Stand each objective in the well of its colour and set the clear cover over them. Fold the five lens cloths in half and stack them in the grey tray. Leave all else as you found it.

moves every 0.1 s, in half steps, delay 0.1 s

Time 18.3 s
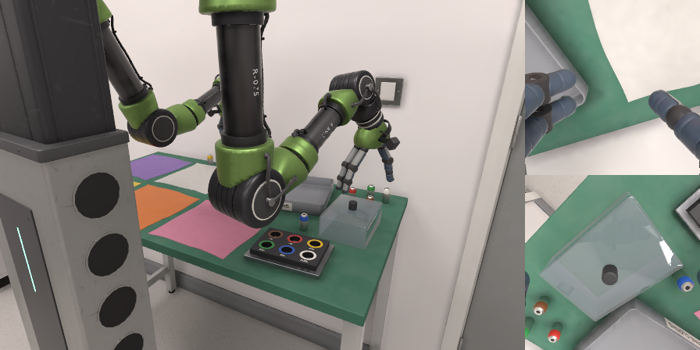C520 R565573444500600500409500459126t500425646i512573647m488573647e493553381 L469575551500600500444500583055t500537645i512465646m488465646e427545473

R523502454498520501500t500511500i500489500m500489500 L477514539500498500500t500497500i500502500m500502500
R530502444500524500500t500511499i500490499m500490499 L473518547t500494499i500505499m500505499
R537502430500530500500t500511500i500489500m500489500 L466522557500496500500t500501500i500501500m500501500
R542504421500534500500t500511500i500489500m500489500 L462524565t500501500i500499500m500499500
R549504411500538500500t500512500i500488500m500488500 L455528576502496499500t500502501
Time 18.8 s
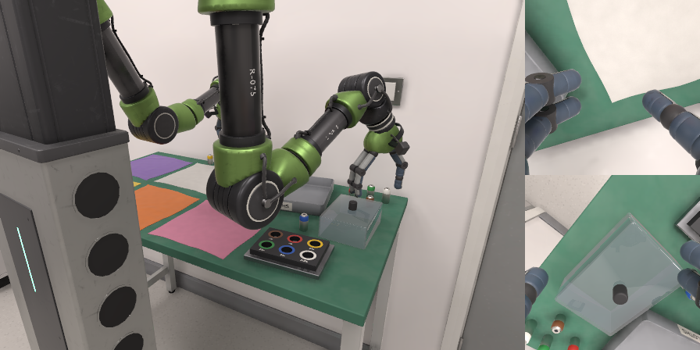C520 R571574434500600500404500474093t500444646i512555647m488555647e492553380 L464579561500600499442500582047t500533645i512468646m488468646e426543478

R551504406499542498500t500511500i500489500m500489500 L452530581502496499500i500499500m500499500
R553504402499544498500t500511500i500489500m500489500 L450532582502496499500
R552504404499544498500t500511500i500488500m500488500 L452528581502496499500
R551504406499540498500t500502500i500498500m500498500 L455528579
R548504412499538498500t500511498i500491499m500491499 L457526572501496502500
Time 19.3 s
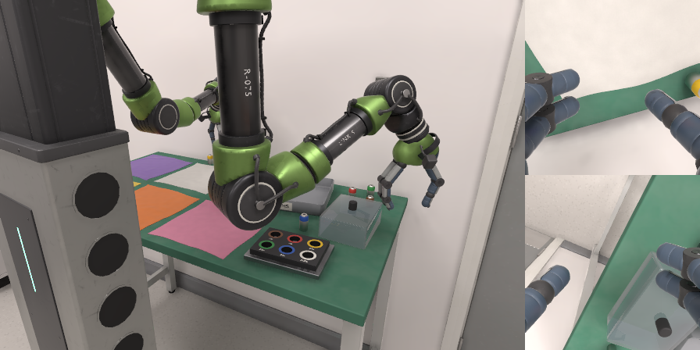C520 R582575415500600501400500504060t500461646i512538647m488538647e493553381 L455586578500600499440501580050t500534646i512467646m488467646e425538489

R543502418499536498500t500502500i500499500m500499500 L461524566501496502500
R539504426500532500500t500511498i500491499m500491499 L463520560
R537502433499530498500t500500501i500498500m500498500 L468518553502498499500
R532502440499526498500t500507499i500494499m500494499 L471516548502498499500
R526502446497522500500t500497501i500501501m500501501 L476514541
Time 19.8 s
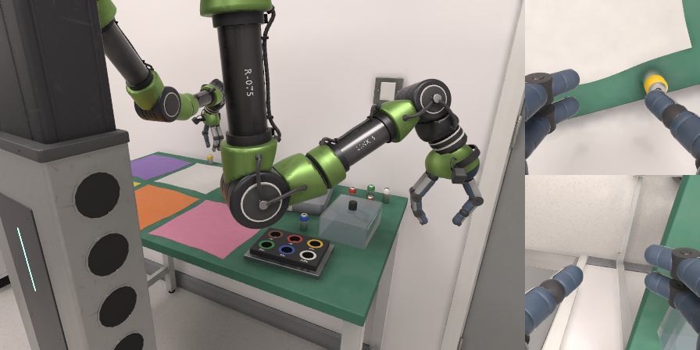C520 R591576399500600501404500528046t500468645i512532646m488532646e498553382 L447591591500600499439501579050t500534646i512467646m488467646e425531499

R523500454500520500500 L477512536503498500500
R519500462500516500500 L479510529
R517500469500514500500i500501500m500501500 L484508522
R510500480 L491504515500498500500
R504500489 L495500507
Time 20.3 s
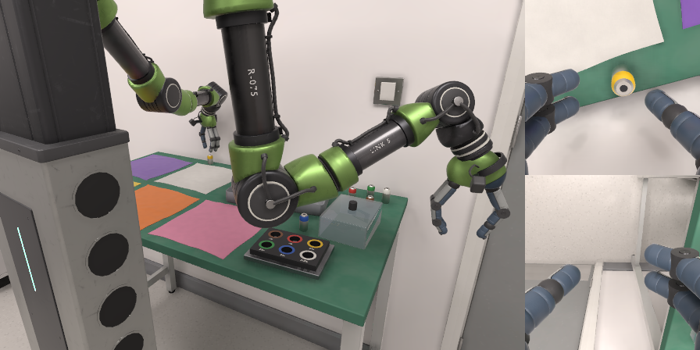C520 R596576390500600501408500540049t500466646i512532647m488532647e501553382 L443593599500600500438500578050t500534646i512467646m488467646e424527504

hold
hold
hold
L500510503
L500522510
L501534514
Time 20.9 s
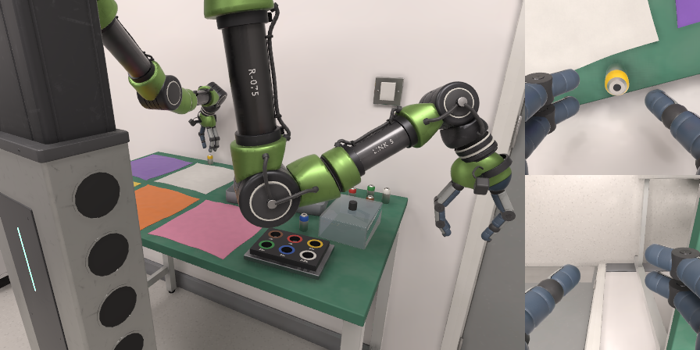C520 R596576390500600500409500541049t500466646i512533647m488533647e501553382 L443594599500600500437500578050t500534646i512467646m488467646e425525506

L503538513
L502538509
L501534504
L498528501
L499520498
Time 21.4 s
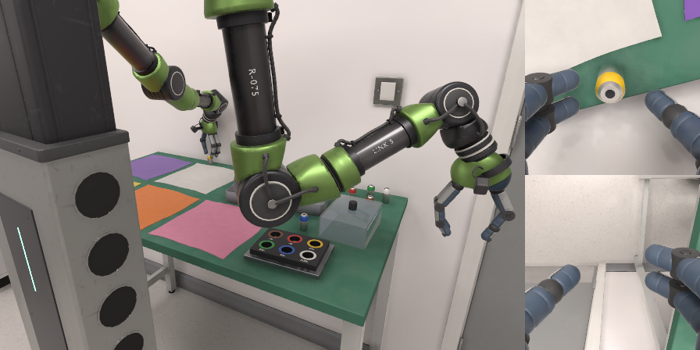C520 R596576390500600500409500541049t500466646i512533647m488533647e501553382 L444603602500600499437500578050t500534646i512467646m488467646e427518512

L498512497
hold
hold
hold
Lt500496500i500504500m500504500
L499498496t500495500
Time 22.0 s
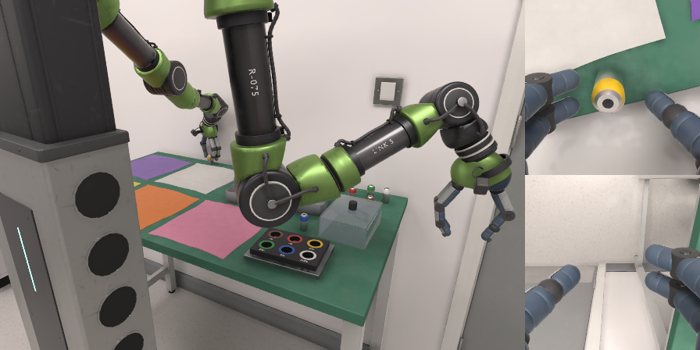C520 R596576390500600500409500541049t500466646i512533647m488533647e501553382 L444605602500600500437500578048t500533646i512468646m488468646e427517513

Lt500495500i500505500m500505500
Lt500494499i500504500m500504500
Lt500494499i500504500m500504500
Lt500495500i500504500m500504500
Lt500496500i500504500m500504500
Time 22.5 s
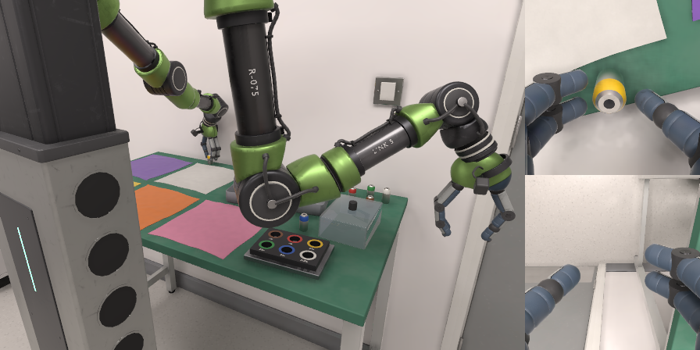C520 R596576390500600500409500541049t500466646i512533647m488533647e501553382 L444605602500600500437500578033t500525645i512474646m488474646e427517513

Lt500496500i500504500m500504500
Lt500496500i500504500m500504500
Lt500496500i500504500m500504500
Lt500496500i500504500m500504500
Lt500496500i500504500m500504500
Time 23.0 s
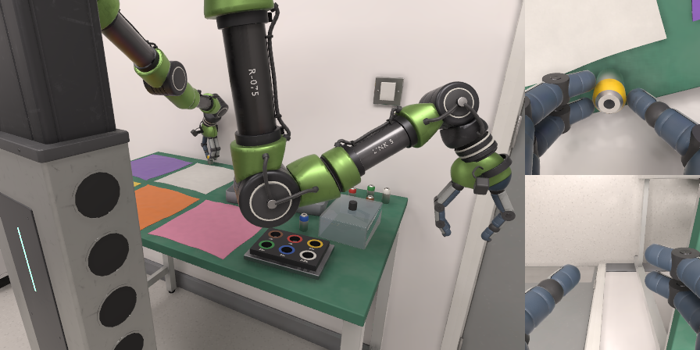C520 R596576390500600500409500541049t500466646i512533647m488533647e501553382 L444605602500600500437500578021t500519645i512480646m488480646e427517513

Lt500496500i500504500m500504500
Lt500501500i500499500m500504500
Li500499500m500504500
Lm500504500
Lt500497500i500502500m500501500
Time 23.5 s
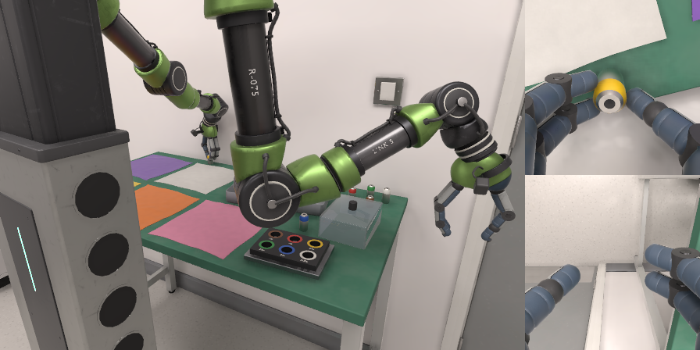C520 R596576390500600500409500541049t500466646i512533647m488533647e501553382 L444605602500600500437500578019t500519645i512480647m488485647e427517513

Lt500493498i500505499m500502499
Lm500503499
Li500505498m500504498
Lt500494498i500506498m500505498
Lt500493498i500507498m500506498
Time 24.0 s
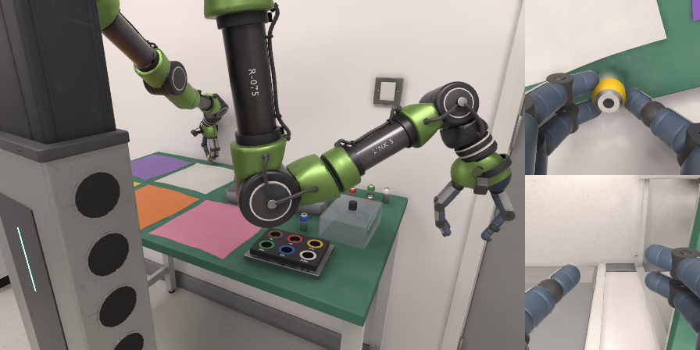C520 R596576390500600500409500541049t500466646i512533647m488533647e501553382 L444605602500600500437500578015t500516645i512482646m488486646e427517513

Lt500493497
Lt500492497i500508498m500506498
hold
L498488497t500492497
L499472496500502500500t500491497i500509497m500507498
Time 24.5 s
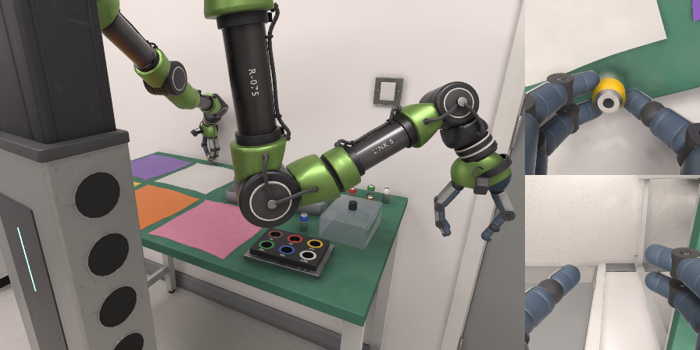C520 R596576390500600500409500541049t500466646i512533647m488533647e501553382 L444605602500600500437500578014t500516645i512482647m488486646e427517513

L500452487
L503436475500506500500
L510432451500508500500t500490496m500507497
L520438426500514500500t500489496i500511496m500508497
L529450401500516500500
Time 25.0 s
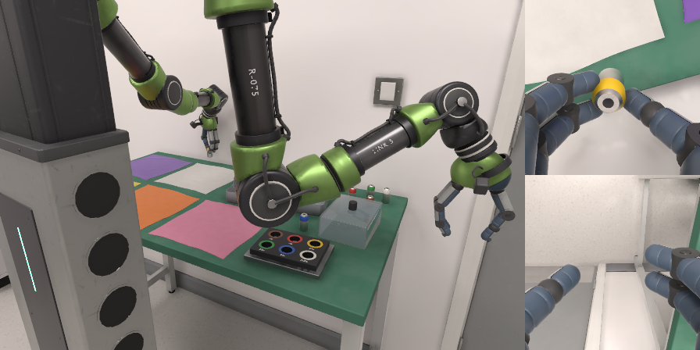C520 R596576390500600500409500541049t500466646i512533647m488533647e501553382 L445593596500600500441500580014t500515645i512482647m488487646e424530501

L536460388500520500500
L539468381500520500500
L545476379499522498500
L547482379497522500500
L551488381497522500500
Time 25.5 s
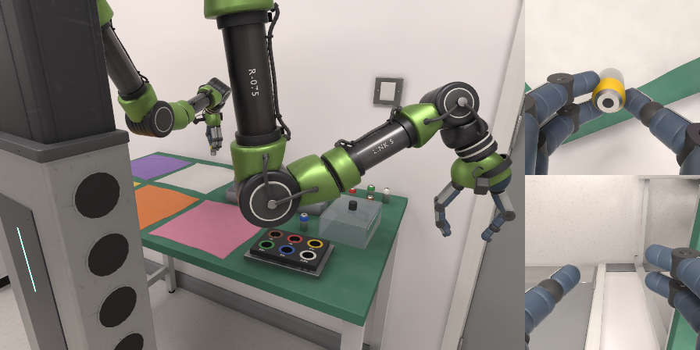C520 R596576390500600500409500541049t500466646i512533647m488533647e501553382 L454587572500600501453499588014t500515645i512482646m488487646e422543480

L556492383498522501500
L560496385500522500500
L560498385500522500500
L560500385499522498500
L560500385497522500500
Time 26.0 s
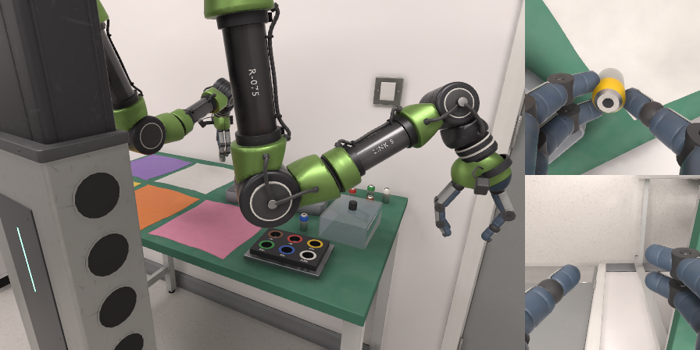C520 R596576390500600500409500541049t500466646i512533647m488533647e501553382 L466586548500600501468499595014t500515645i512482646m488487646e419549464

L560500385497524500500
L560498385497524500500
L560500385499524498500
L558498386499522498500
L558500386499522498500
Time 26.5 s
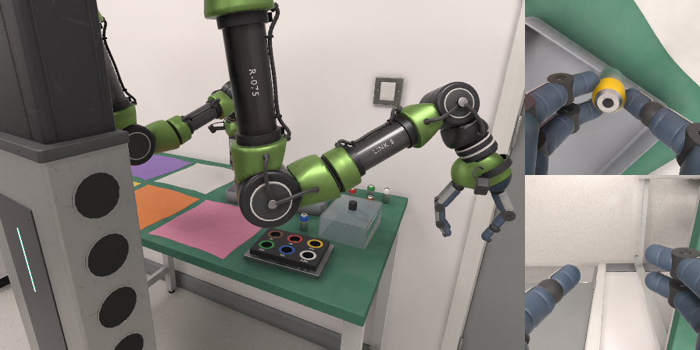C520 R596576390500600500409500541049t500466646i512533647m488533647e501553382 L479586524500600500484500599014t500515645i512482646m488487646e416551454

L558498386500522500500
L560500385500522500500
L560498385499522498500
L560500385497522500500
L559498388497524500500
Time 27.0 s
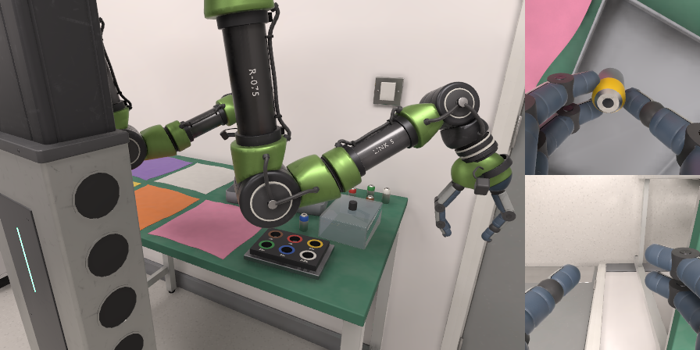C520 R596576390500600500409500541049t500466646i512533647m488533647e501553382 L492586499500600501500499600014t500515645i512482646m488487646e415552448

L559498388499524498500
L559498388499524498500
L558498386499522498500
L560498385497522500500
L558498386497522500500
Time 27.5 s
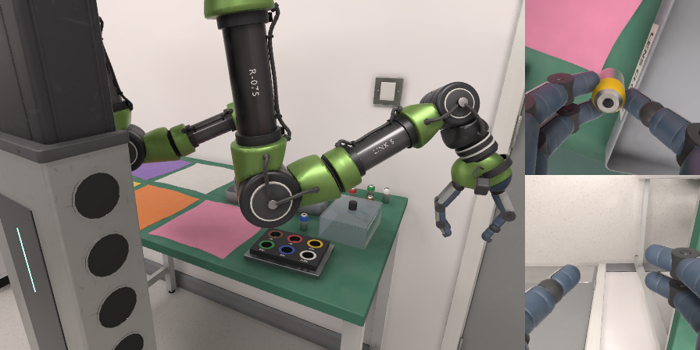C520 R596576390500600500409500541049t500466646i512533647m488533647e501553382 L505586476500600501517499598014t500515645i512482646m488487646e419552445

L558498386499522498500
L558500386500524500500
L559500388500522500500
L557504392499522498500
L552508398499520498500
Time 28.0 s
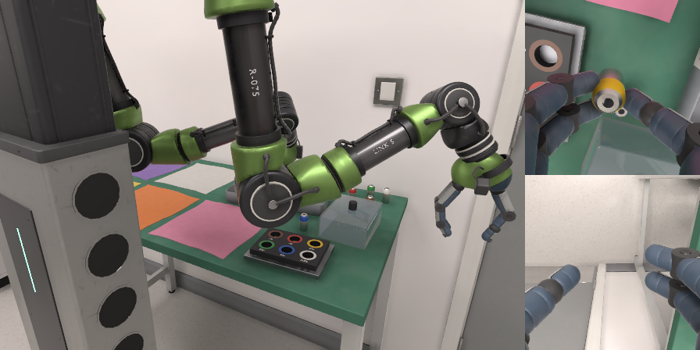C520 R596576390500600500409500541049t500466646i512533647m488533647e501553382 L518586452500600501533499594014t500515645i512482646m488487646e428549441

L548514406499518498500
L544518417497516500500
L540520428497514500500
L535522437499514498500
L529522447500512500500
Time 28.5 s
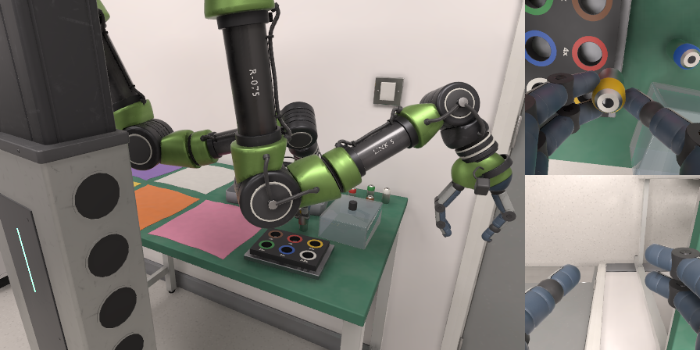C520 R596576390500600500409500541049t500466646i512533647m488533647e501553382 L528590435500600500544500590014t500515645i512482646m488487646e436546436

L524518456499510498500
L518516465
L513510475499504498500
hold
hold
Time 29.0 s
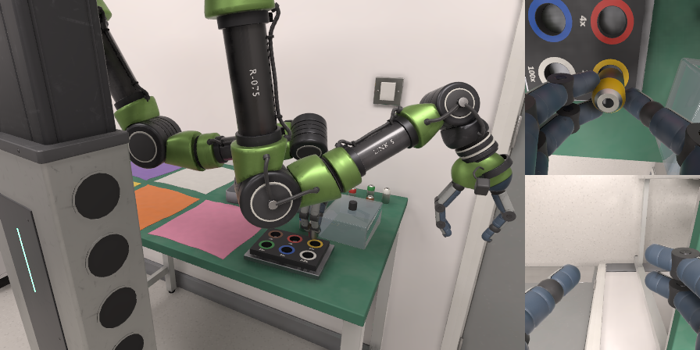C520 R596576390500600500409500541049t500466646i512533647m488533647e501553382 L532594428500600500548500588014t500515645i512482646m488487646e440545433

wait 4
L497498502
hold
hold
hold
L499506498t500490496i500512495
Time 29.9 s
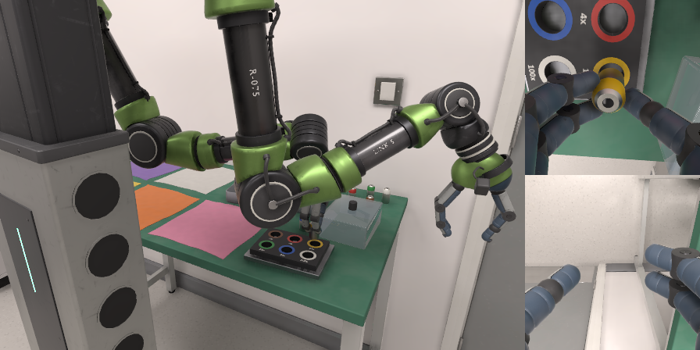C520 R596576390500600500409500541049t500466646i512533647m488533647e501553382 L532594428500600500548500587014t500515645i512482646m488487646e440545433

L499512498
L502518499
L502516499
L500510500
hold
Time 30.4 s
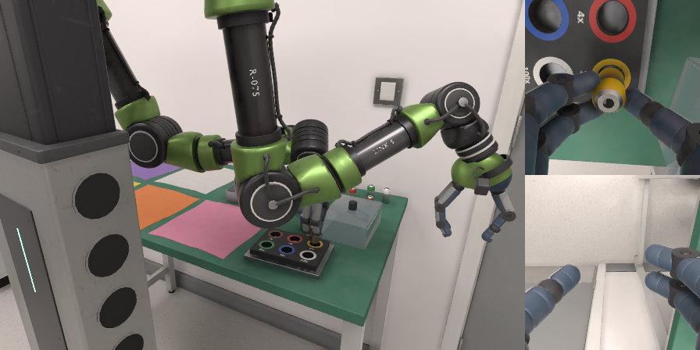C520 R596576390500600500409500541049t500466646i512533647m488533647e501553382 L532597428500600500548500587013t500515645i512482646m488487646e440545433

hold
hold
L497502500
L499508498
L499512498
L499512498
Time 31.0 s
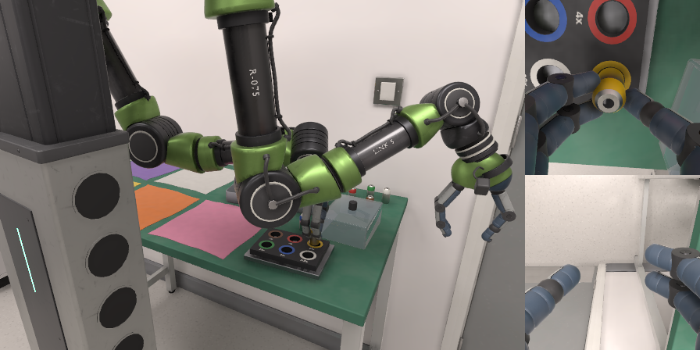C520 R596576390500600500409500541049t500466646i512533647m488533647e501553382 L533599428500600500548500588013t500515645i512482646m488487646e440545433

L497512500
L497512500
L497512500
L497510500
hold
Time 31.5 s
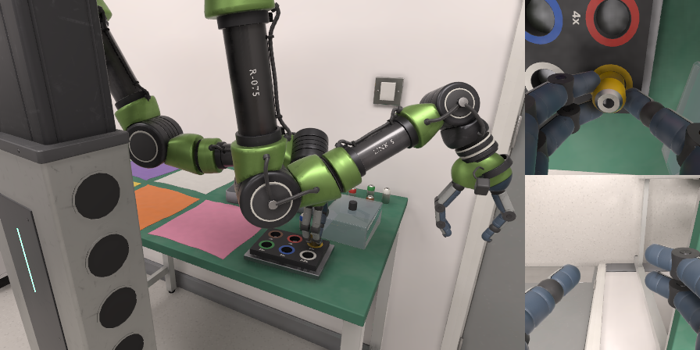C520 R596576390500600500409500541049t500466646i512533647m488533647e501553382 L533601428500600500548500587013t500515645i512482646m488487646e440545433

L497502500
hold
hold
Lt500495498i500506498m500503499
Lt500499500i500500501m500500501
Lt500501500i500498500m500498500
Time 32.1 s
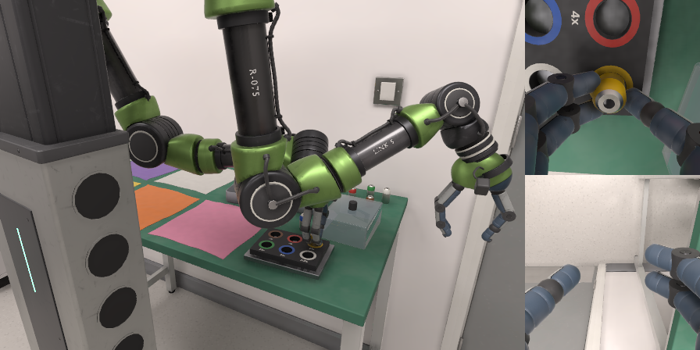C520 R596576390500600500409500541049t500466646i512533647m488533647e501553382 L533602428500600500548500587014t500516645i512482646m488487646e440545433

Lt500502500i500497500m500497500
Lt500503500i500496500m500496500
Lt500508500i500492500m500490500
Lt500511500m500488500
Lt500508500m500491500
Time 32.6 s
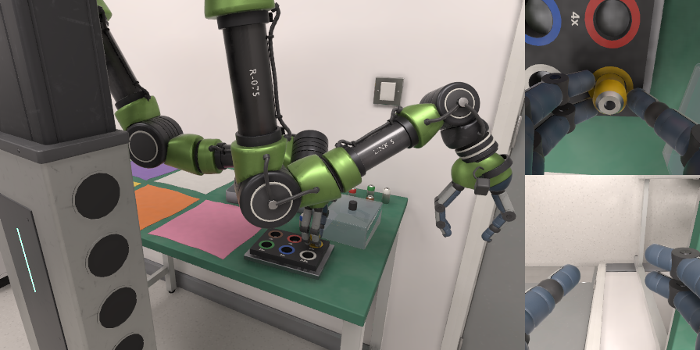C520 R596576390500600500409500541049t500466646i512533647m488533647e501553382 L532602428500600500548500587028t500523645i512476646m488479646e440545433

hold
hold
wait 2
Rt500501500i500499500m500499500 L497482500
L497464500
L496442501
